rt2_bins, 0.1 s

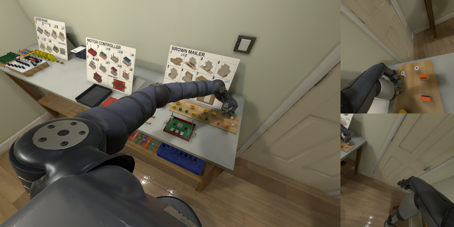R 357 -452 331, 0 0 -100, 100 0 0, 96, tips 15 -12 123, 21 106 124, 4 106 125, -13 107 122, -28 104 102. L 698 91 28, 0 0 -100, -68 73 0, 4, tips 15 -38 124, 24 -56 126, 6 -58 125, -10 -41 63, -21 -39 57. Base. Head 38 50. Camera 110 47 621, 50 40 -77, 62 -78 0

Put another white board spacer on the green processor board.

0 128 128 128 128 128 128 0 128 128 128 128 128 128 128 128 128 128 128 128 128 128 128 128 128 130 128 128 128 255 128 128 128 128 128 128 128 128 128 128 128 127 128 127 126 128 128 128 128 128
